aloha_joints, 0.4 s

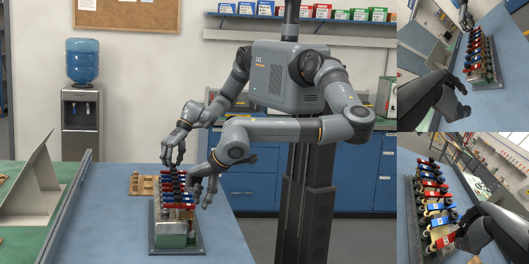R joints -10 49 -37 132 8 -60 38, 414 -168 181, 0 -1 -100, 95 31 -1, 26, tips 17 25 123, 25 68 124, 6 68 125, -13 40 65. L joints 15 65 -24 103 90 -58 -60, 538 300 217, 17 4 -98, -25 97 0, 13, tips 16 -26 123, 25 -67 125, 6 -43 74, -13 -40 67. Torso joints 891. Base. Camera 1128 1417 719, -44 -87 -23, -89 45 5
[0.264, 1.126, -0.423, 1.799, 1.572, -1.011, -1.050, 0.13, 0.016, -0.026, 0.123, 0.025, -0.067, 0.125, 0.006, -0.043, 0.074, -0.013, -0.040, 0.067, -0.171, 0.852, -0.650, 2.298, 0.133, -1.043, 0.665, 0.27, 0.017, 0.025, 0.123, 0.025, 0.068, 0.124, 0.006, 0.068, 0.125, -0.013, 0.040, 0.065, 0.891, 0.000, 0.000, 0.000]

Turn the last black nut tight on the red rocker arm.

[0.264, 1.123, -0.426, 1.794, 1.571, -1.009, -1.054, 0.13, 0.016, -0.026, 0.123, 0.025, -0.067, 0.125, 0.006, -0.043, 0.074, -0.013, -0.040, 0.066, 0.161, 1.236, -0.770, 2.247, 1.047, -0.717, -0.202, 0.27, 0.017, 0.025, 0.123, 0.025, 0.068, 0.124, 0.006, 0.067, 0.125, -0.013, 0.040, 0.066, 0.892, 0.000, 0.000, 0.000]
